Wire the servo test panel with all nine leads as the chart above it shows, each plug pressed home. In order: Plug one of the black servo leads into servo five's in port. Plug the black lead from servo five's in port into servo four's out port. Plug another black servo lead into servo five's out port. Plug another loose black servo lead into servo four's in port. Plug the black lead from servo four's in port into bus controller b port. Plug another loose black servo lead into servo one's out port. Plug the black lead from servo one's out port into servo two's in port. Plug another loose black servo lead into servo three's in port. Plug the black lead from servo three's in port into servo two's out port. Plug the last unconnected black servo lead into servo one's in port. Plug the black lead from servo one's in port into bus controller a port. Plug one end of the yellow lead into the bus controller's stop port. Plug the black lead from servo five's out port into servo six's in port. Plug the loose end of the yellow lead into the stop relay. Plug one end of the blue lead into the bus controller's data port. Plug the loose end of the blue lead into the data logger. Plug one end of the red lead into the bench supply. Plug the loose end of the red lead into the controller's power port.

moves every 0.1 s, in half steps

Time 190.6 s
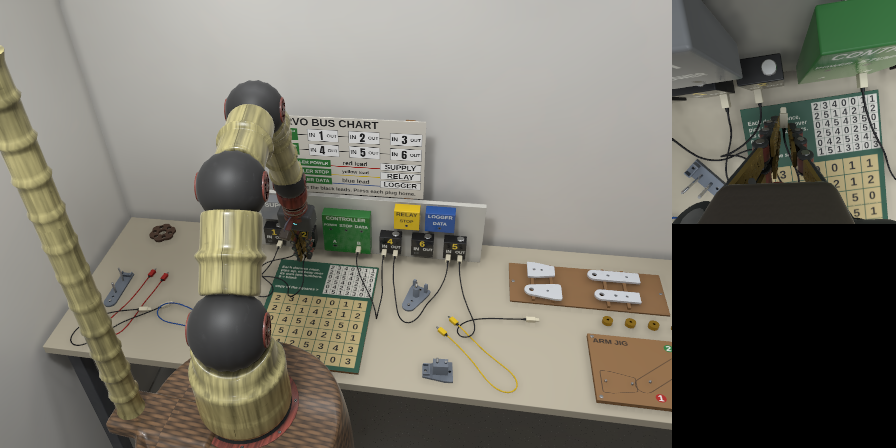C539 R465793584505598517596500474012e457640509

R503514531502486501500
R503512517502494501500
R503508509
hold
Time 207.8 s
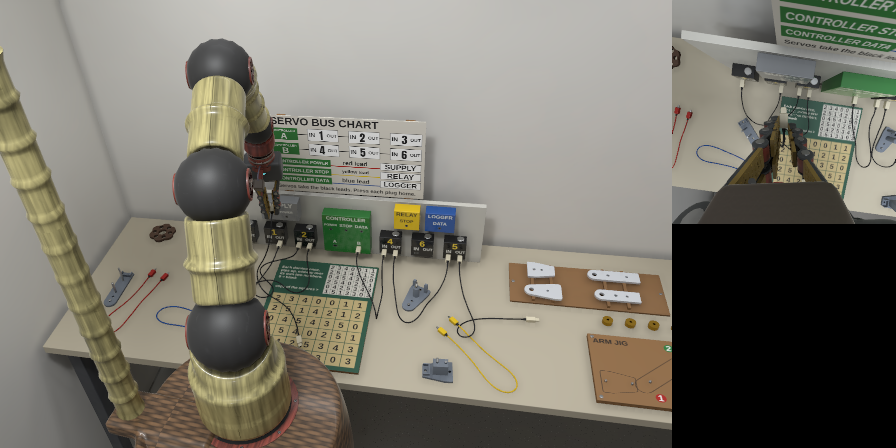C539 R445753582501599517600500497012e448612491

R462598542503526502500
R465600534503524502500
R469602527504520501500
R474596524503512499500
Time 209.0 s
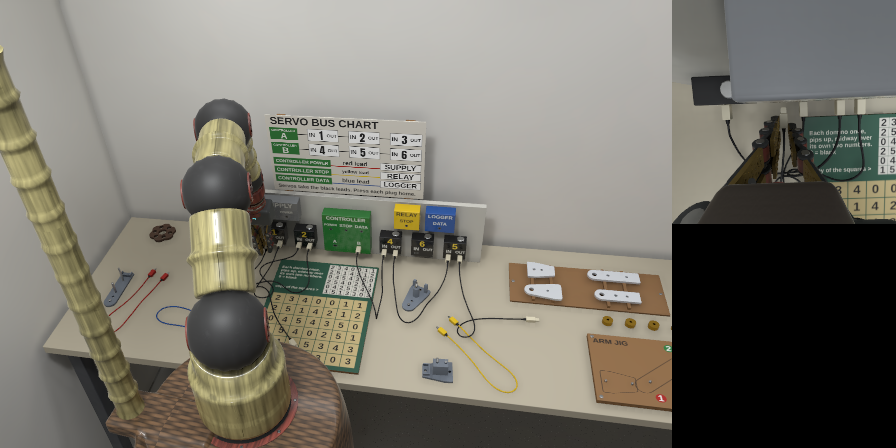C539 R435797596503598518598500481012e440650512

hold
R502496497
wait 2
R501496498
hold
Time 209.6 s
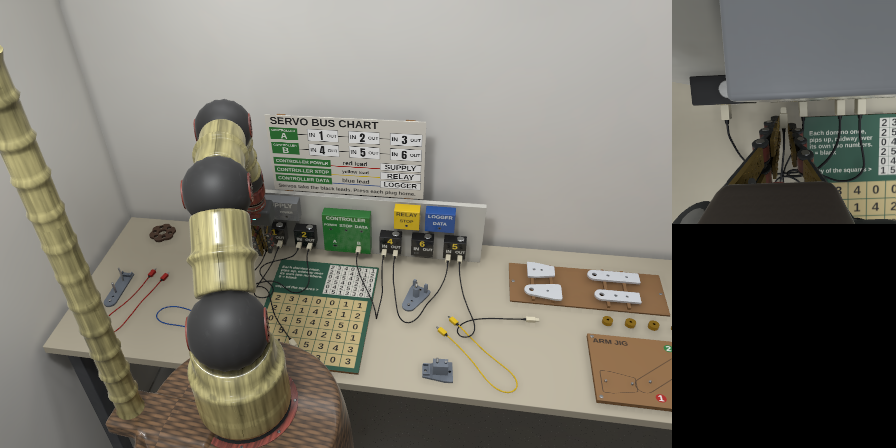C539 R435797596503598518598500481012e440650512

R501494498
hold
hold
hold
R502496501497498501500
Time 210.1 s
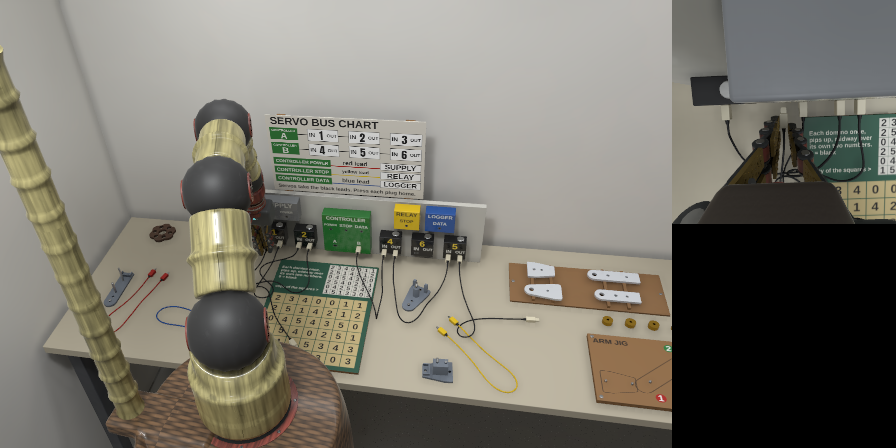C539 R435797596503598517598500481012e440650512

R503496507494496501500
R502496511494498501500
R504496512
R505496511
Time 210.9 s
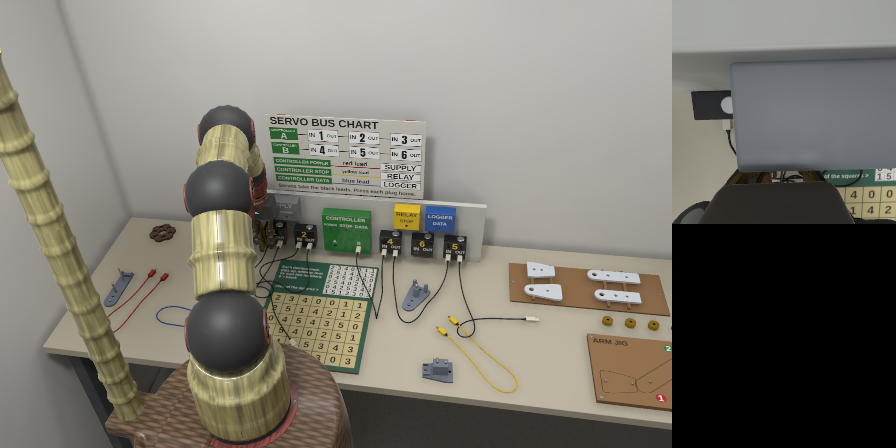C539 R436797600503599513598500482012e441655515

R504496512
R503494507504500501500
R502494501
hold
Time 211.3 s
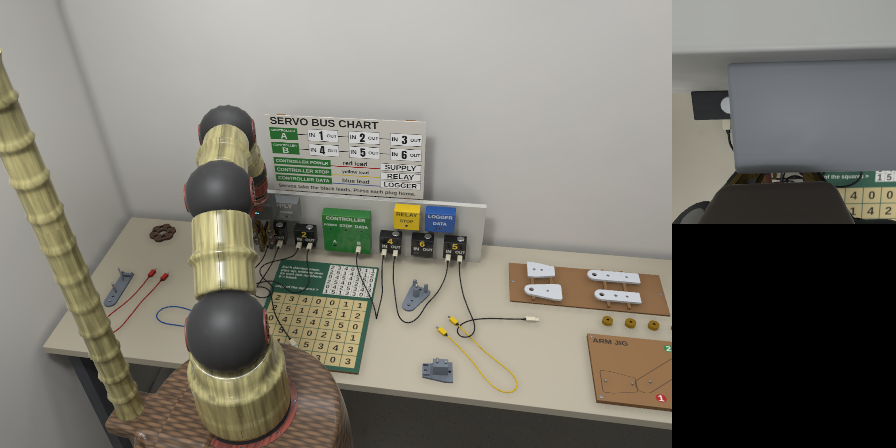C539 R436797600502599514598500482012e441655515

R502494501
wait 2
R502494501502500501514
R502494501502500501509e497508512
hold
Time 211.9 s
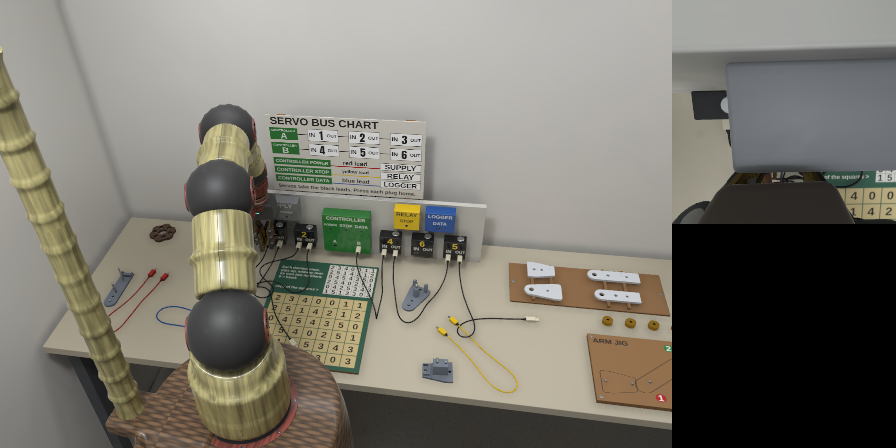C539 R436797600502599514598501482012e441654515

hold
hold
hold
hold
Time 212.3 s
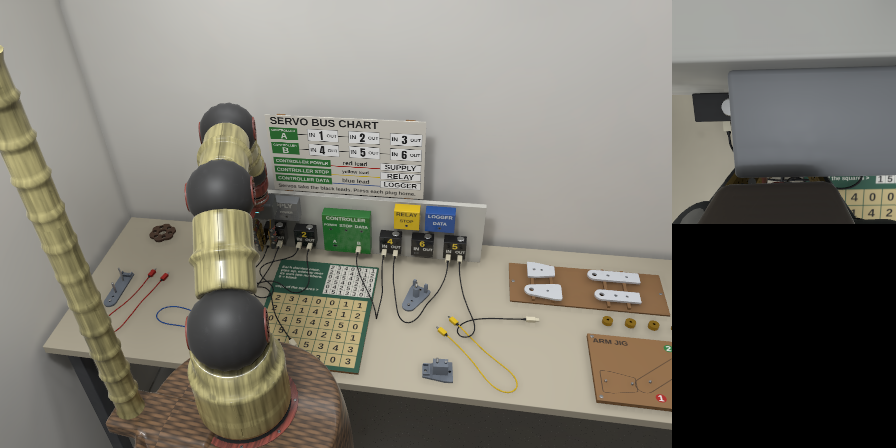C539 R436797601502599514598501482021e441654515

hold
R501482491
R501460481
R502448470501506498500
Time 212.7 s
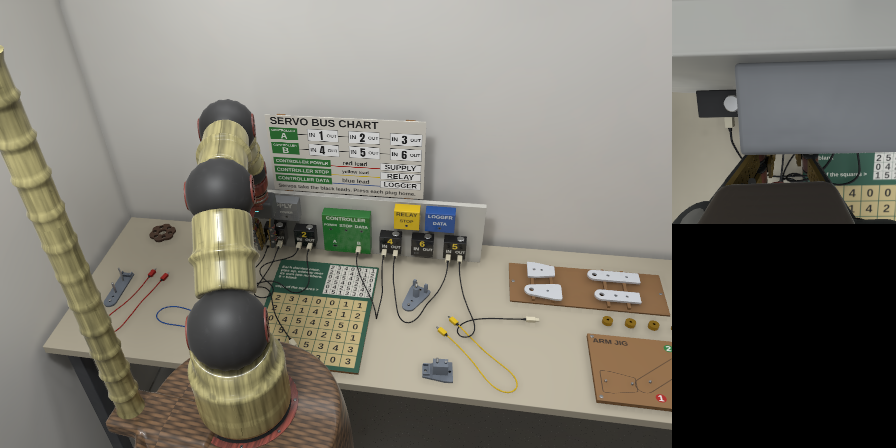C539 R436793599502599515598501482021e441650514

R507456454500516500500
R513474446498528499500
R516486448498536499500
R513494449500538500500
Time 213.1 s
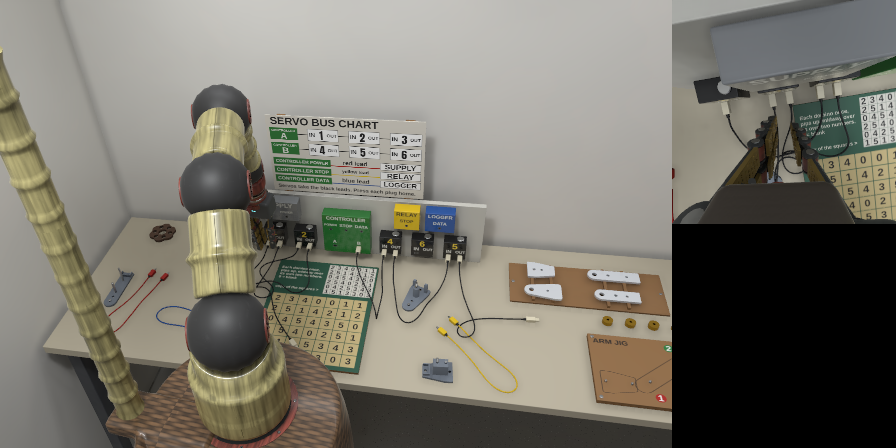C539 R438787590505599514594500465021e441640509

R512494450500538500500
R512494450500540500500
R513496453498540499500
R512498455498540499500
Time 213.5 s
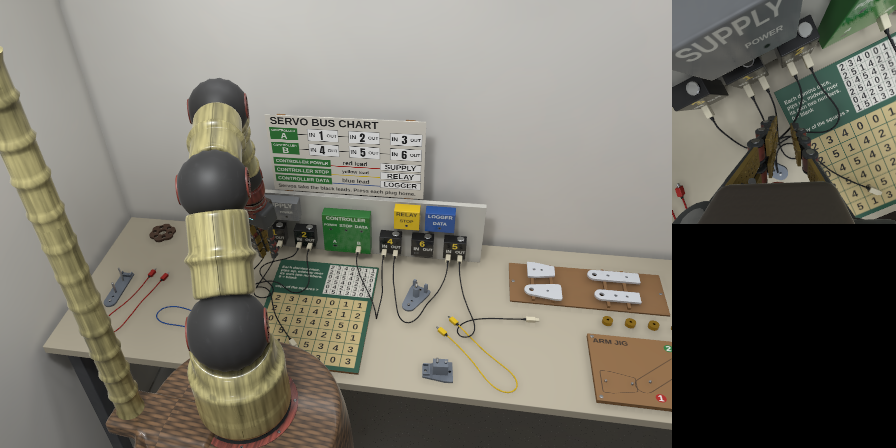C539 R440787580508599512580501440021e441636505

R512496457500540500500
R513496456500540500500
R512496457501540498500
R512496457498540499500
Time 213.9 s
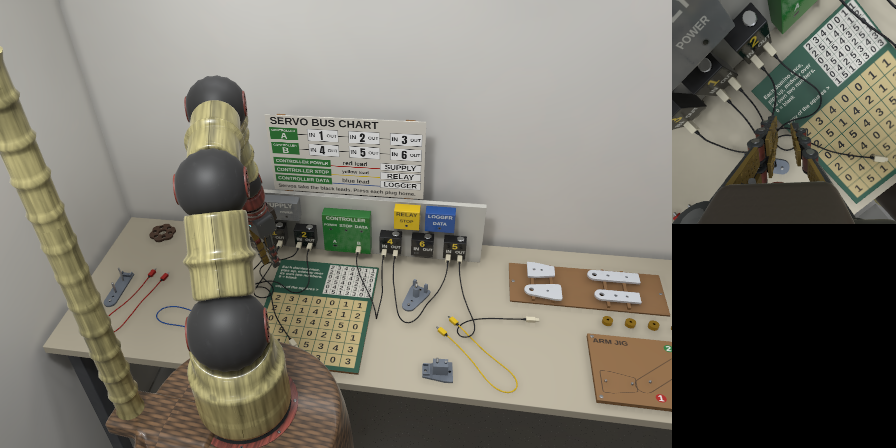C539 R443787571512599510560501420021e441633502

R511496459498540499500
R510496461500540500500
R510496461501538498500
R511496459500538500500
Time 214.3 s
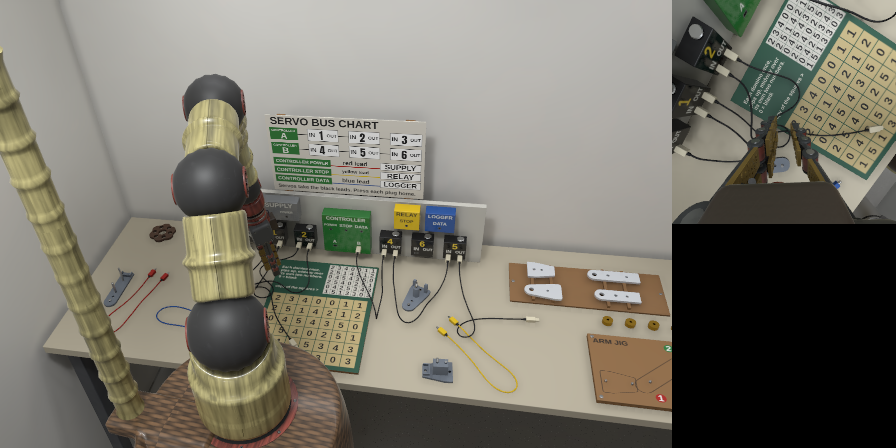C539 R444787563514599506535501406021e441631500

R511496459500540500500
R511496459500540500500
R511498459498540499500
R510496461498540499500
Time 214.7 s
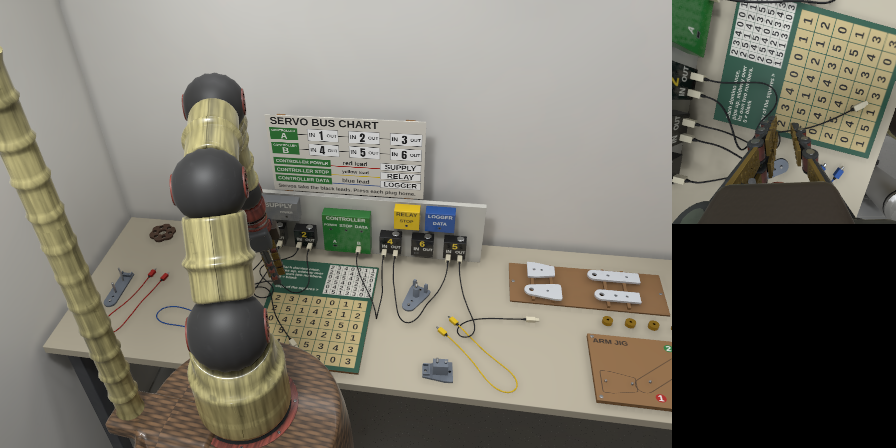C539 R446787555515599502506501400021e441630498

R511498459500540500500
R511496459500540500500
R511496459500540500500
R511498456498538499500
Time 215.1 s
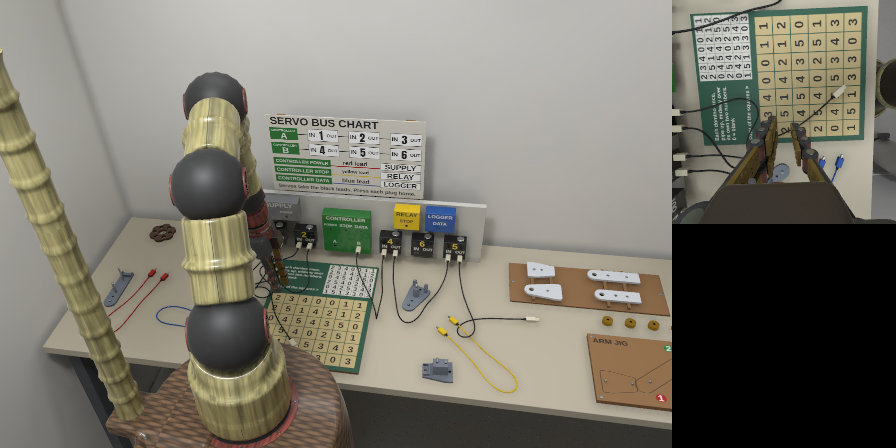C539 R448787547515599497477500403021e443628495

R511496459499538497500
R511498456500540500500
R511498456500540500500
R512498455500540500500
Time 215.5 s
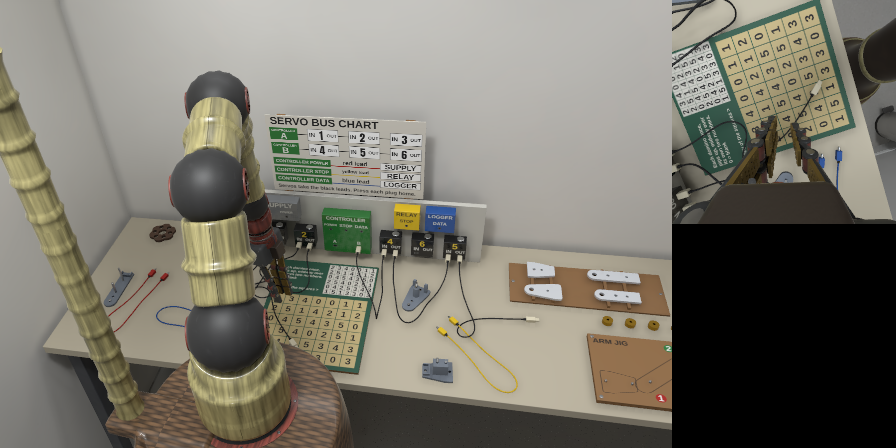C539 R450787539514599493451501413021e444627493

R512500455498540499500
R511504452498540499500
R513506453500538500500
R512512450500538500500
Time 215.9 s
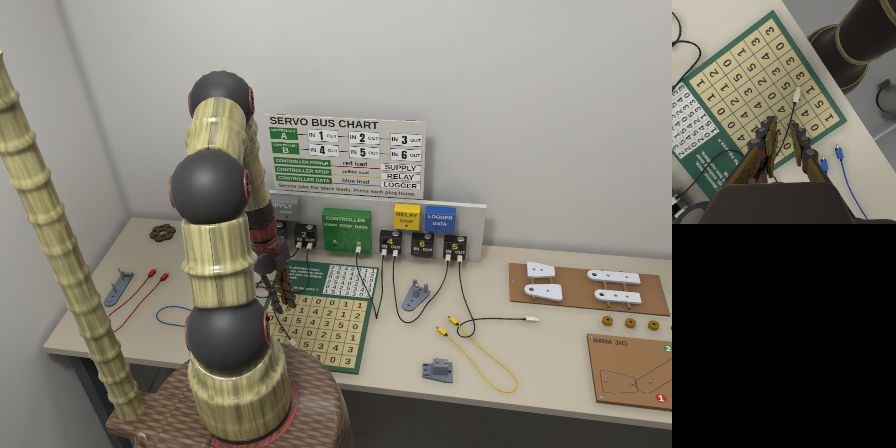C539 R453789530512599488428500430021e446626491

R512518450500540500500
R511524456500532500500
R509526465500518500500
R506522477
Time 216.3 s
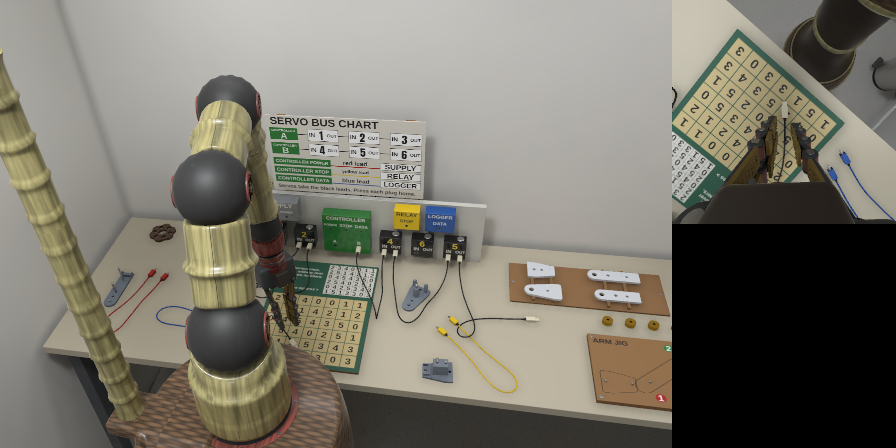C539 R455794521509599486415500448021e449628491

R504514483
R502506489500500500500
hold
hold
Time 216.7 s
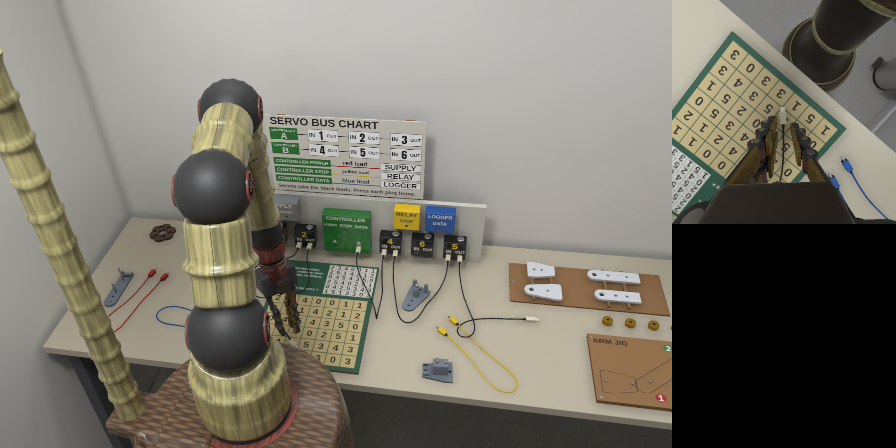C539 R455796519509599486414500448021e449630491

hold
R503516499500502500500
R503534499
R503540499500502500500
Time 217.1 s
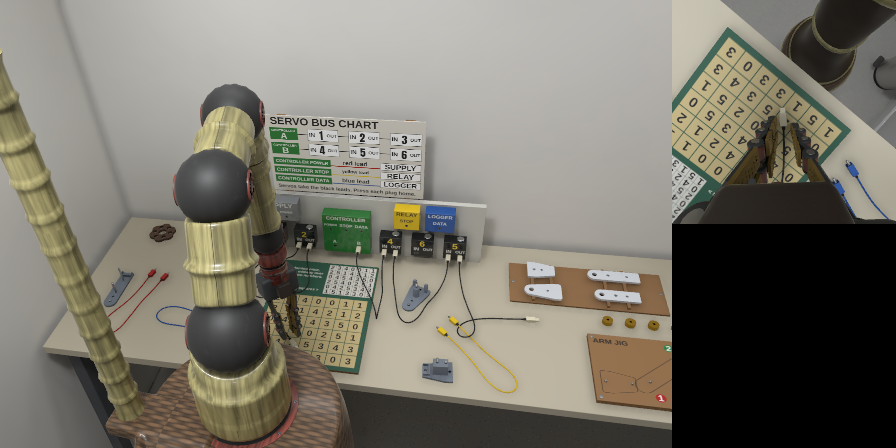C539 R455801519509599485414500449021e449633493

R502530501
R501520498
R501512496
hold
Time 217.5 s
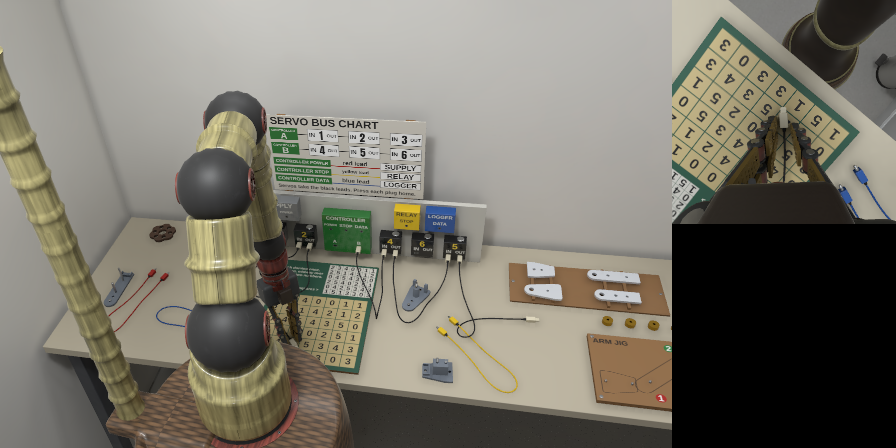C539 R455805520509599486414500449021e449638495

R502500497
hold
hold
R501500496500500500479
hold
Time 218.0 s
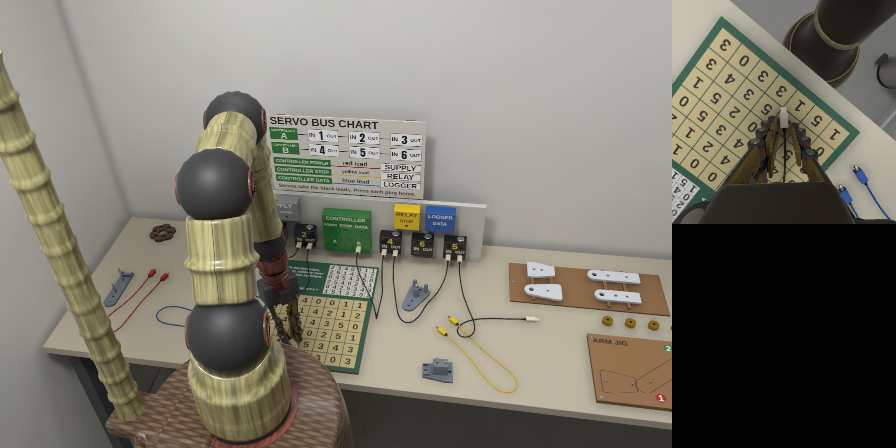C539 R455805520509599486414501449021e449638495

hold
hold
hold
hold
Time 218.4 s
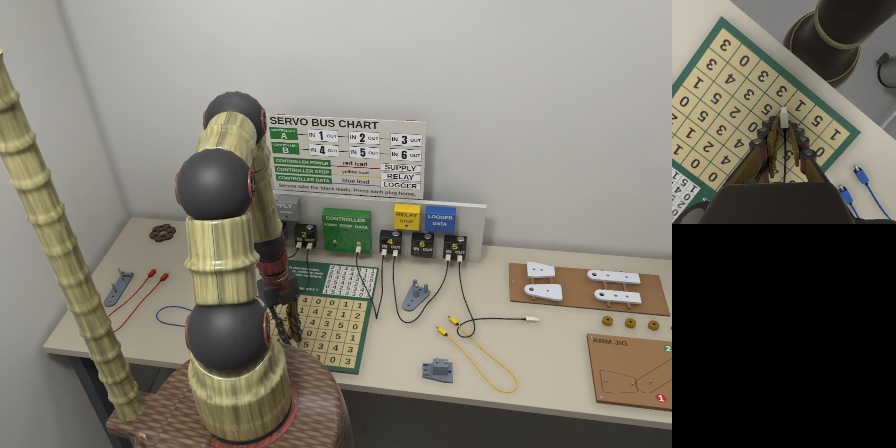C539 R455806520509599486414501450014e449638495

hold
hold
hold
hold
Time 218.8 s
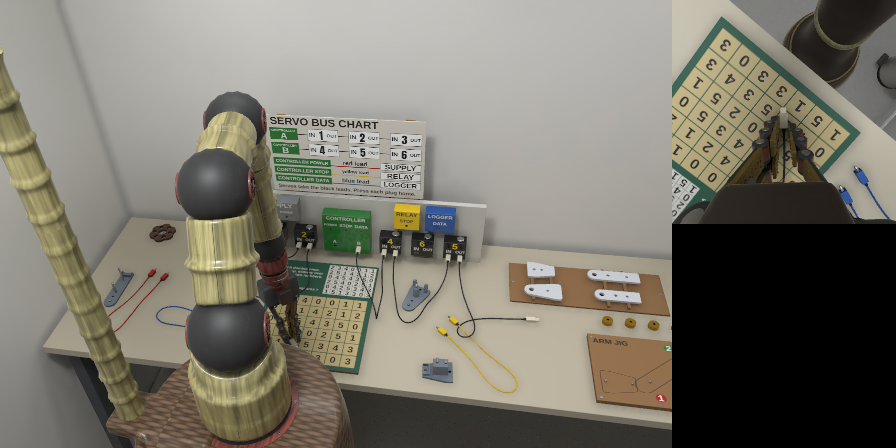C539 R455806519509599486414501449012e449638495

R501494498
R502474501
R504452508
R509442516500490500500
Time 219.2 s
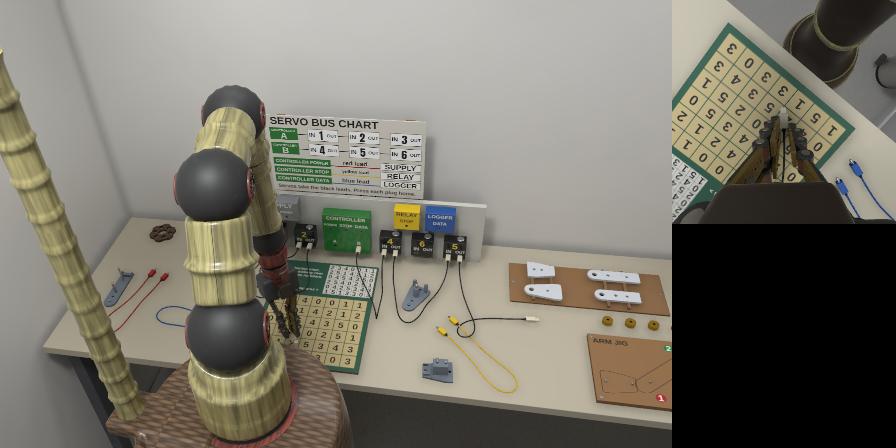C539 R456800521509599486414501449012e450634494

R512448521500476500500
R516460530498466499500
R517470536498462499500
R518480537498462499500
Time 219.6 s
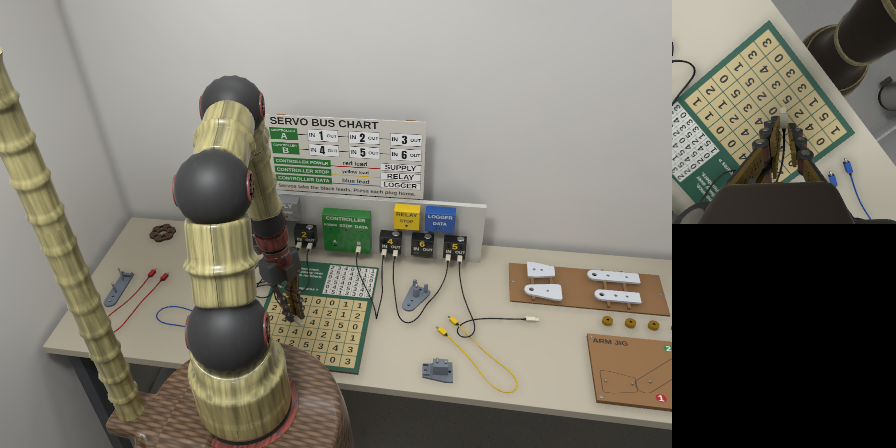C539 R459792527512599488429500430012e450629492

R517486536500462500500
R516492533500460500500
R518492534502460501500
R518494534502460501500
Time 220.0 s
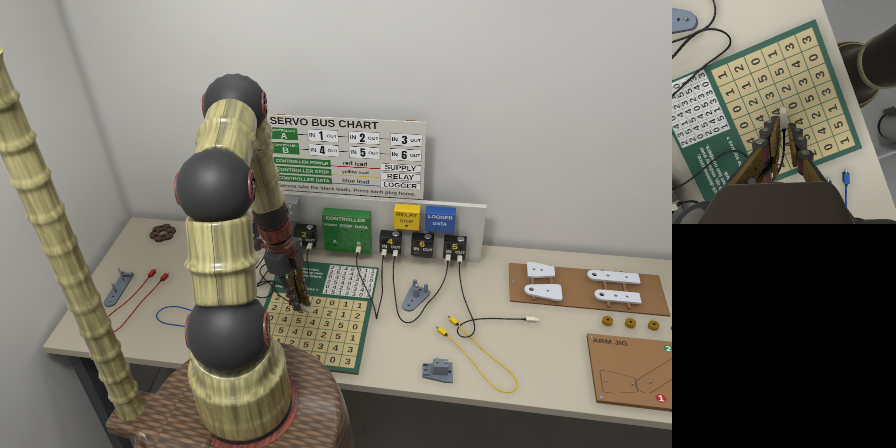C539 R462791535515599492452500412012e451629493

R516496533500462500500
R516498530500462500500
R515496532501460498500
R515496532501460498500
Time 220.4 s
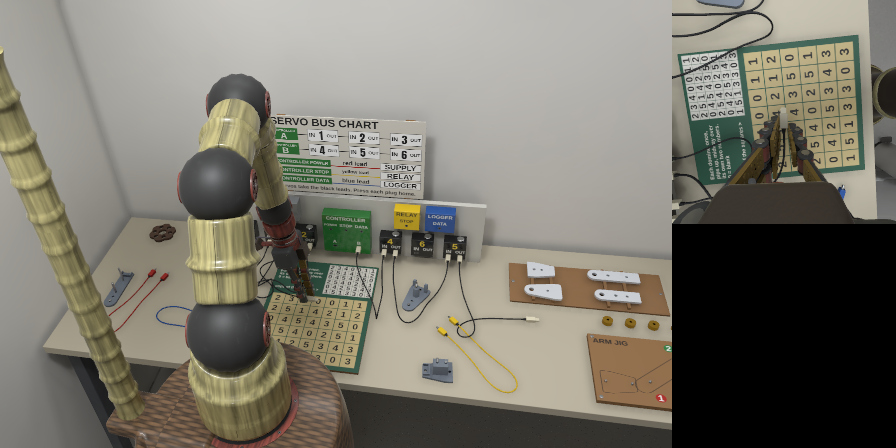C539 R465791542517598496478500402012e452630495

R514496529500460500500
R515498527500462500500
R516496530502462501500
R516498530502462501500
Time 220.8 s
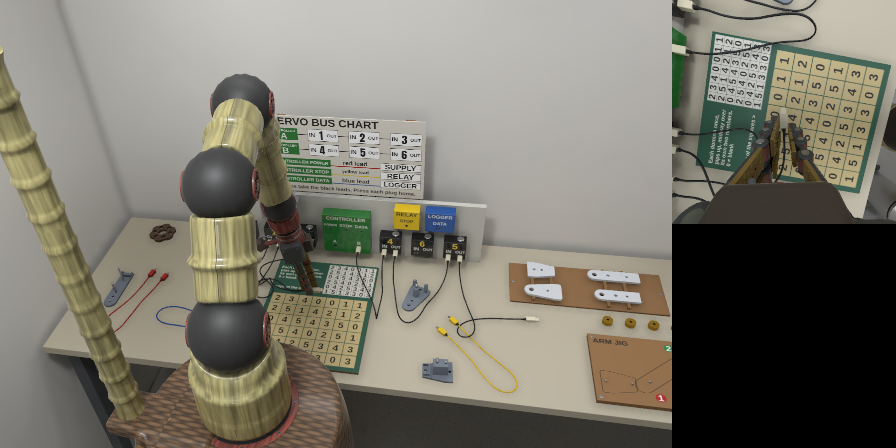C539 R468791549517599501506500400012e454631497

R516498530502460501500
R514496529501460498500
R514496529501460498500
R513496531500462500500
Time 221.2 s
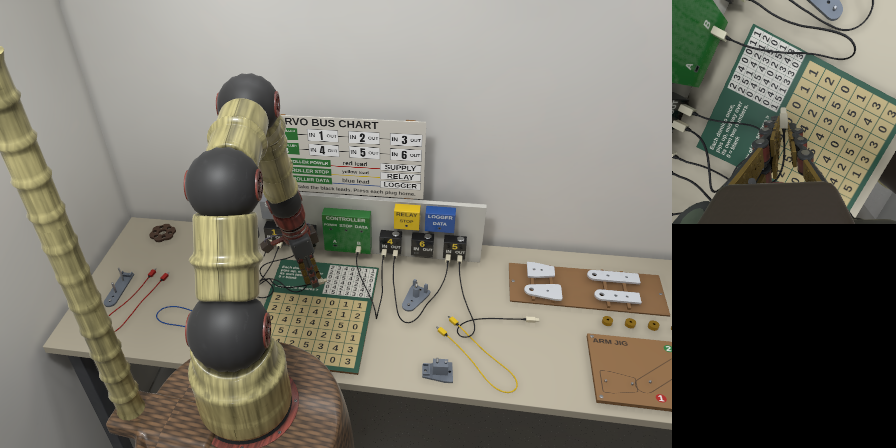C539 R471791555517598506535500406012e456631499

R513498531500462500500
R516498530502460501500
R516498530502460501500
R516496530502462501500
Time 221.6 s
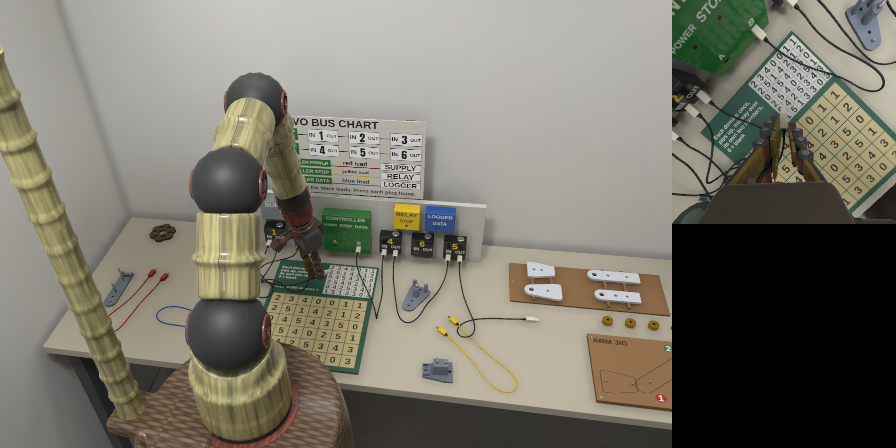C539 R474791562514598510557500418012e459632501

R515496532501462498500
R515496532501460498500
R515498532500460500500
R516498533502460501500
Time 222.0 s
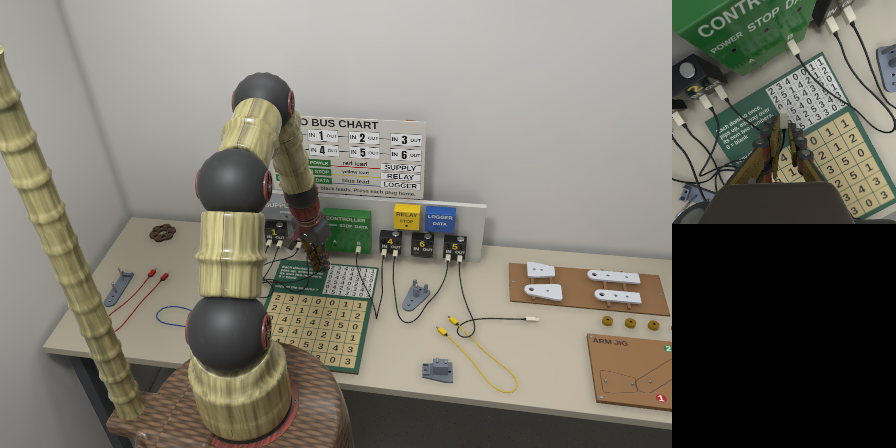C539 R477792569511598514577500437012e462634504

R517498536502460501500
R517498536502462501500
R517498539500462500500
R517502539500460500500
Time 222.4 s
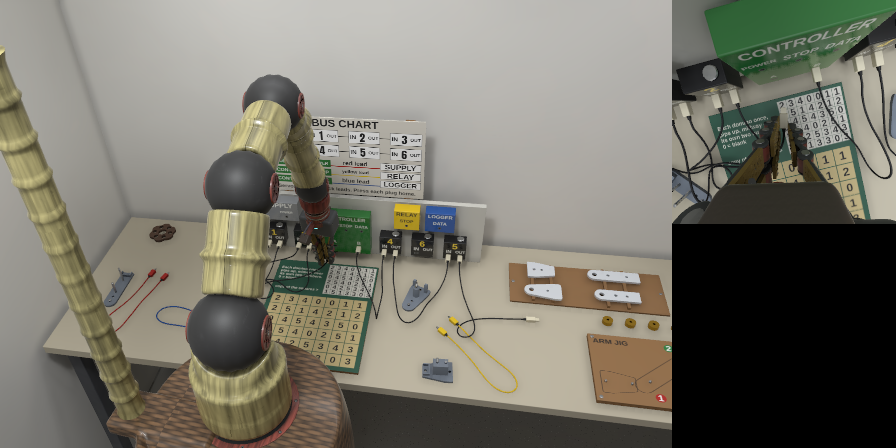C539 R480792578506598517593500464012e466636507

R518504541502462501500
R514510536502474501500
R511510530503486499500
R506510519501494498500
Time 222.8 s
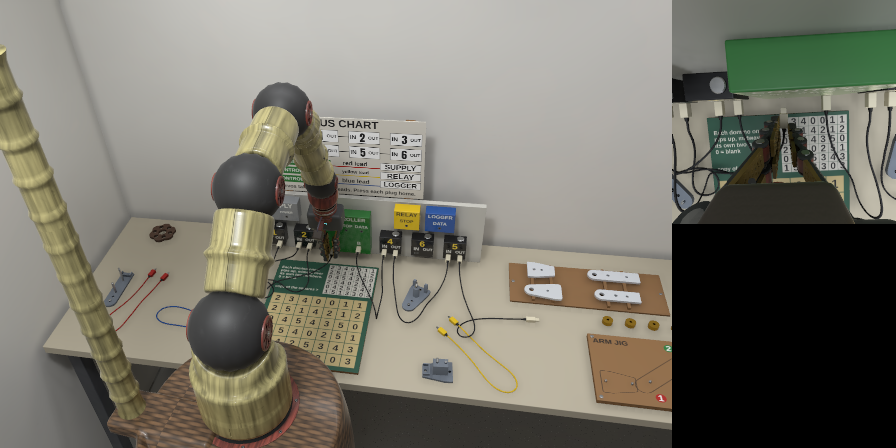C539 R483795585503598518598500480012e469642510

R505506511
hold
R501498498
hold
hold
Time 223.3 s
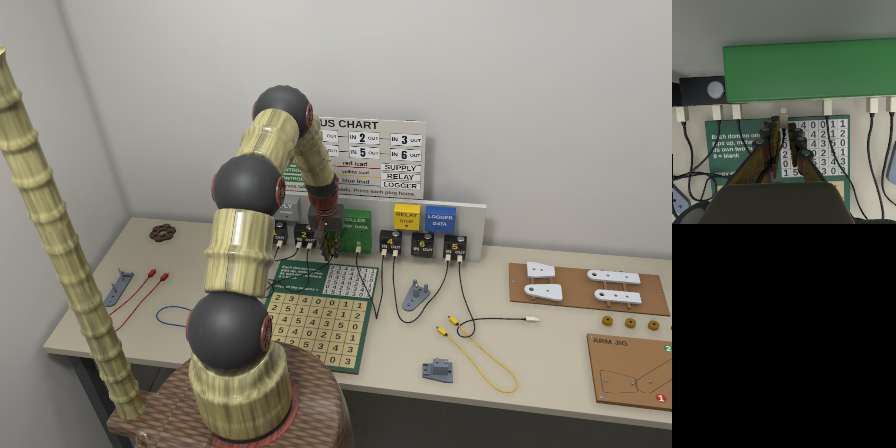C539 R483796586504598518598500480012e469644510

R502496501499498502500
R502494504496498502500
R502494504494498501500
R502496504496496499500
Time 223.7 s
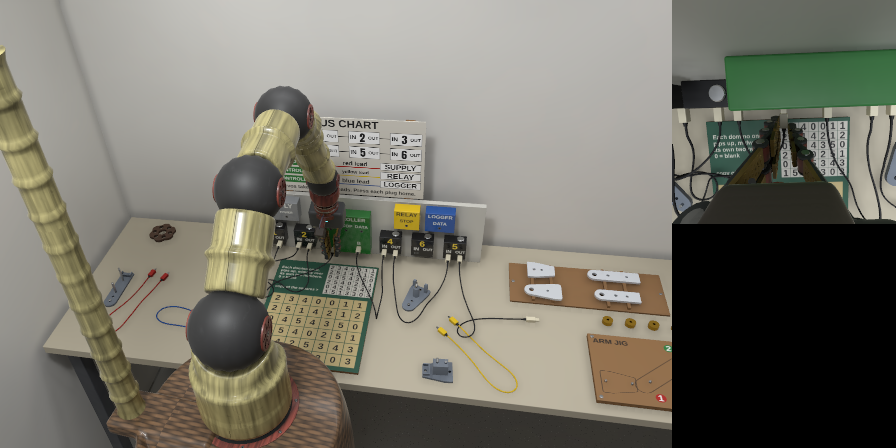C539 R484795587503599516598500481012e469645511

R503498507
R504494512
R504494512
R504496512
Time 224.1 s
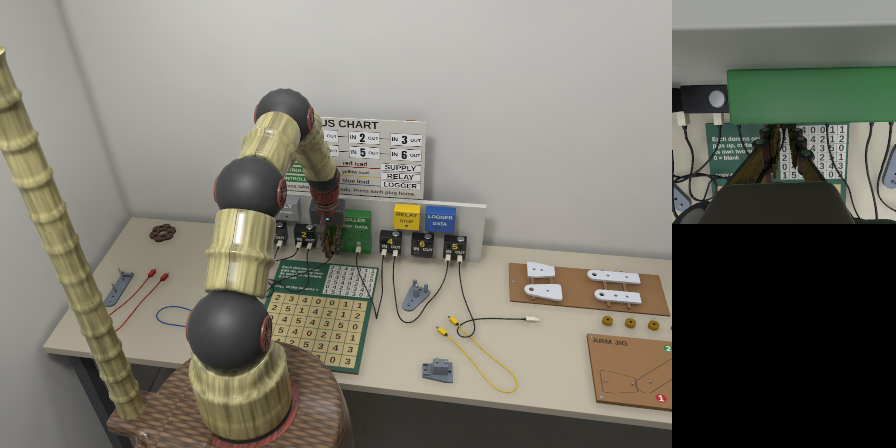C539 R484796589503599514599500483012e469646512

R504496515502500501500
R505496518
R505496518
R504496512
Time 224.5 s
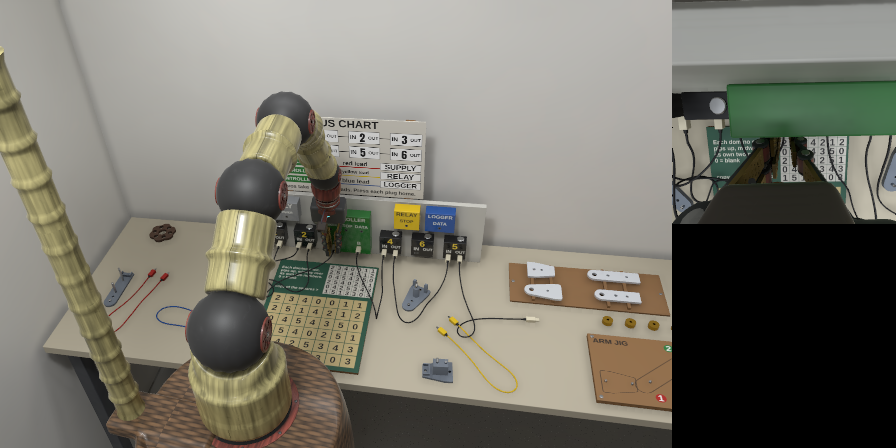C539 R484796591502599513599500483012e469648513

R503496507
R502496501
hold
hold
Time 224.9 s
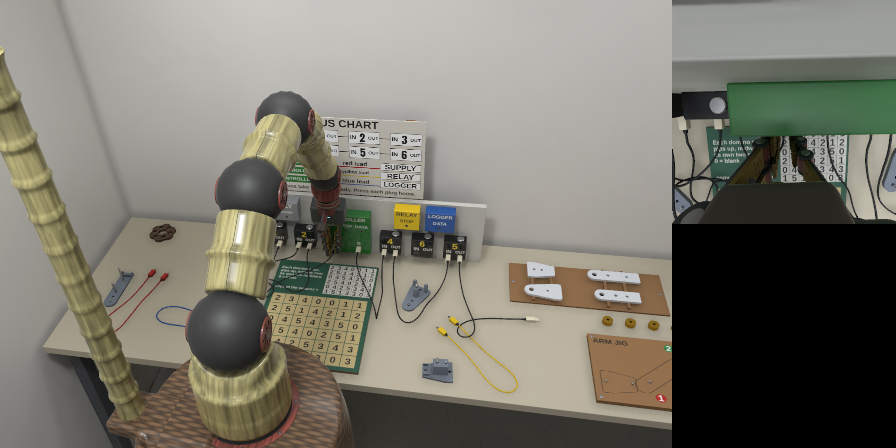C539 R484796591502599514599500483012e469648513

R502494501503500499514
R502494501503500499509
Re503506514
hold
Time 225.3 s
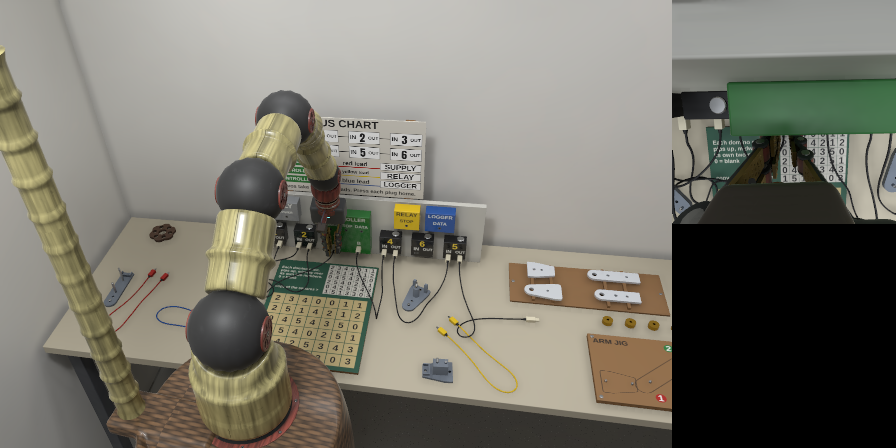C539 R484796591502599514599500483012e469647513

hold
R501496496500500500500
R502492494
R499474487
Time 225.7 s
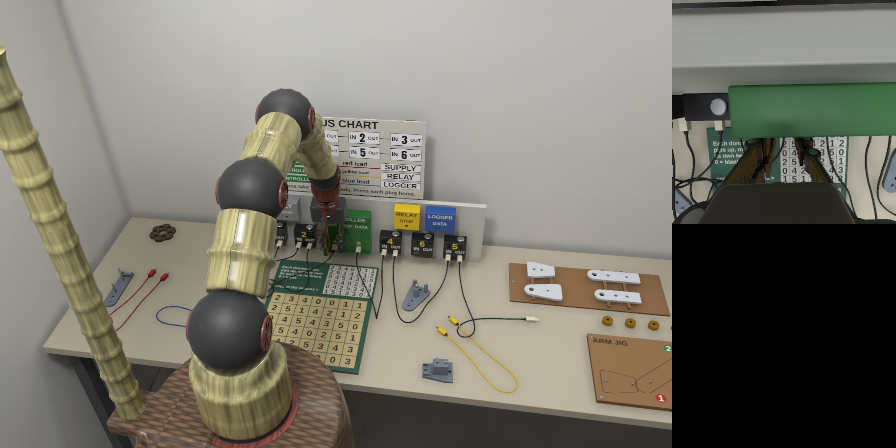C539 R484795591502599514599500483026e469647513

R504456476
R532460454500496500500
R561476433500488500500
R579492421499480502500
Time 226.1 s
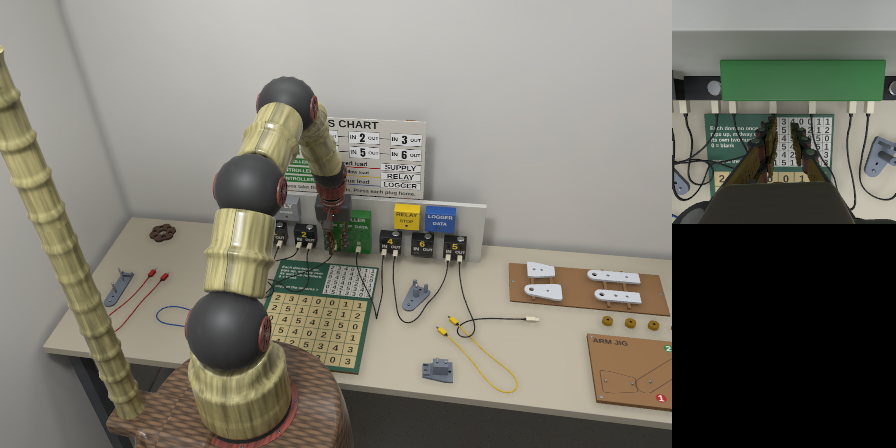C539 R490789583502599515599500487021e473638508

R580496422502476501500
R580500419500472500500
R579496421500468500500
R579496421500466500500
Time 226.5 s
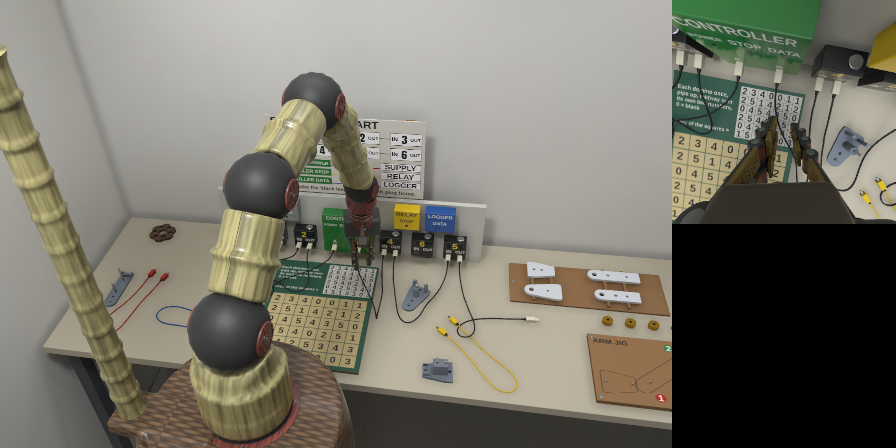C539 R507789567499599516600500506021e485633500

R579498421500466500500
R580498422501464498500
R579496421501464498500
R579496421500464500500
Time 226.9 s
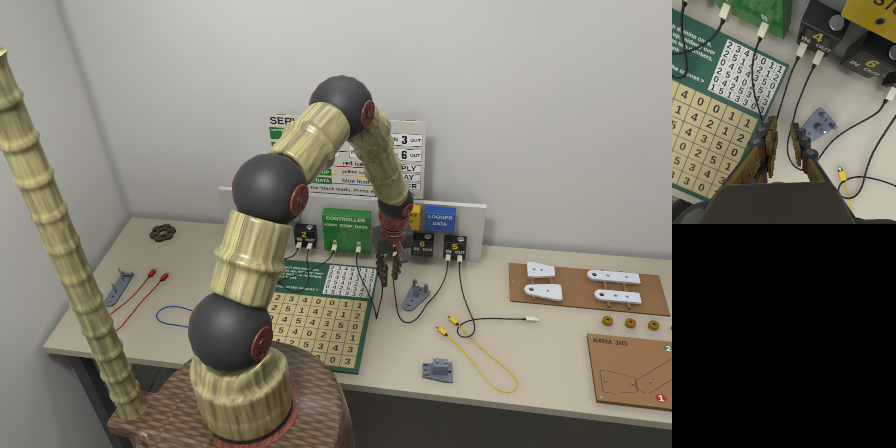C539 R523789550495599516595500531021e498631491

R578496422500466500500
R578498422500466500500
R576500421500468500500
R575506423500470500500
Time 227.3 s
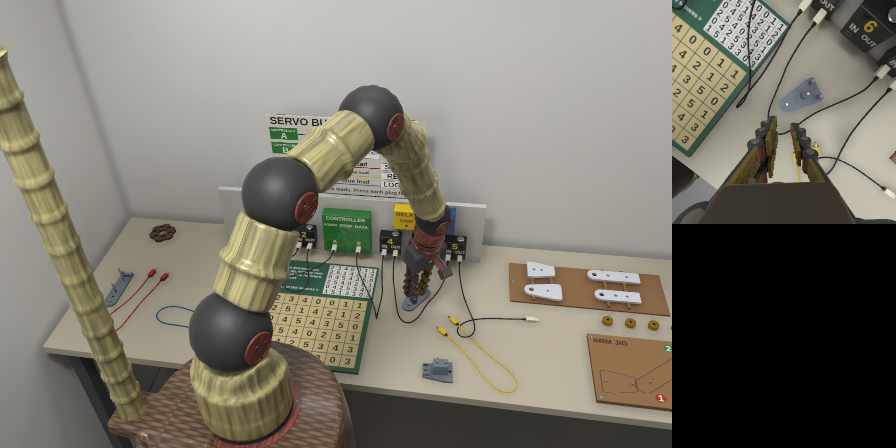C539 R540789534491598515585500553021e509632481

R571512428501474498500
R559522439501478498500
R543528452500484500500
R526530469
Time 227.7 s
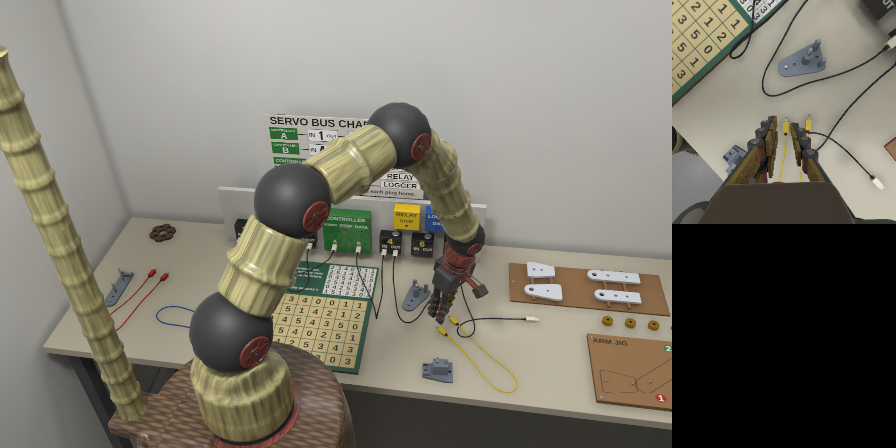C539 R553794521488598514575500566021e519637474

R517524482
R508516488
R505508493
R501502496
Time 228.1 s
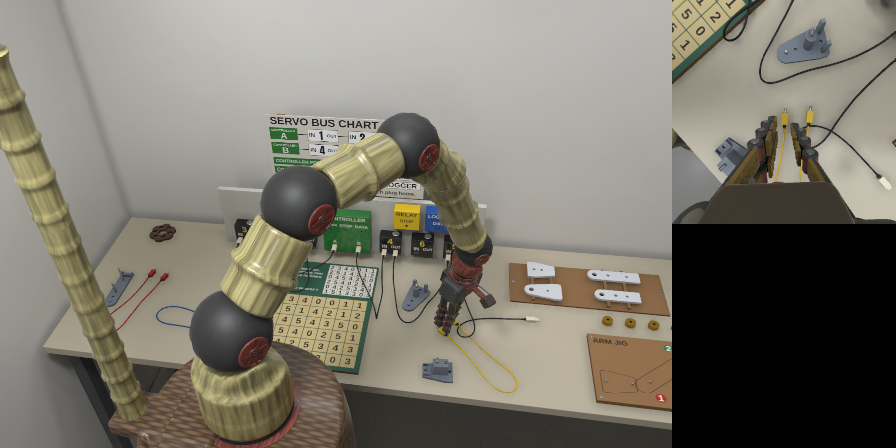C539 R556798519488598514575500567021e522640473

hold
hold
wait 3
R496496499
hold
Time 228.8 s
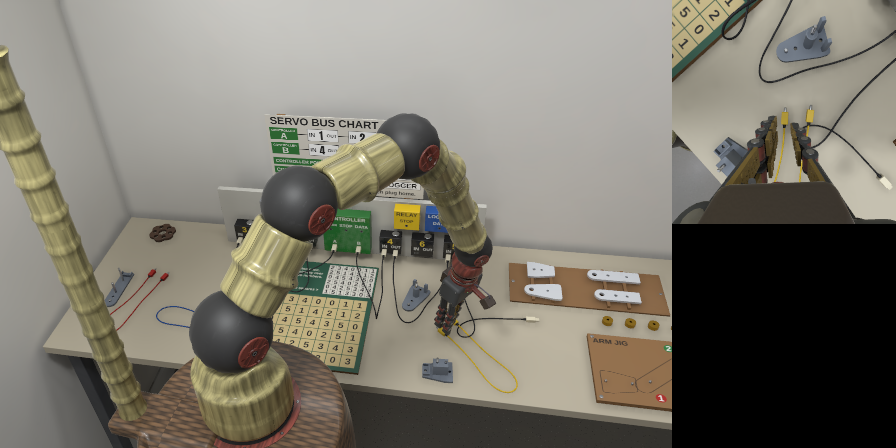C539 R556798519488598514575500567021e522640473

hold
R497496498
hold
R497500498
R498516499501508498500
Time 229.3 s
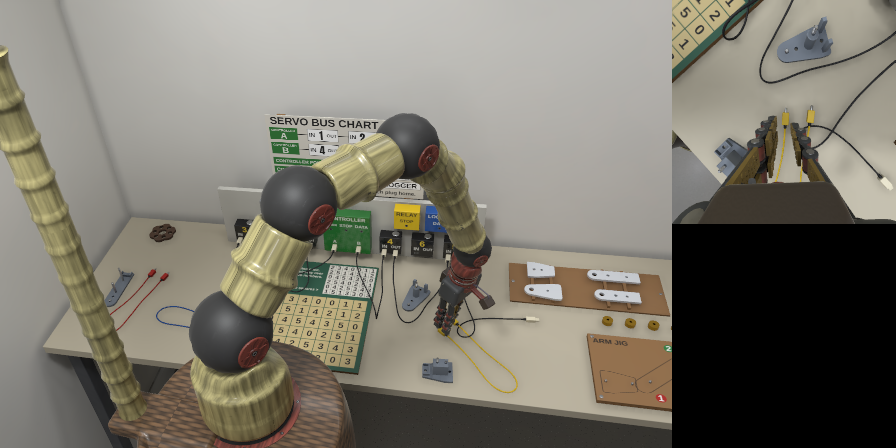C539 R556799518488598514575500566021e522641473

R498534499501514498500
R498538499500514500500
R501530498
R499520497
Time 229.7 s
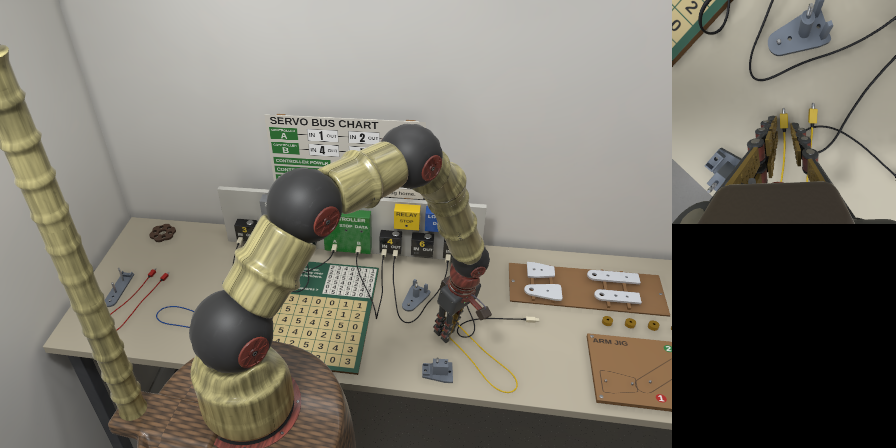C539 R556806519489598514580500560021e523646475

R497512498
hold
hold
R497502498501500498479
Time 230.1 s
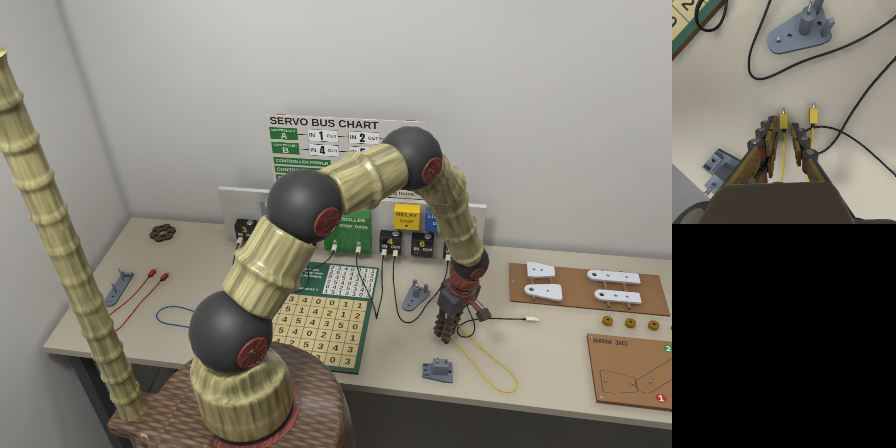C539 R556807519490598514580499560021e524648475

hold
hold
R497504498500500500500
hold
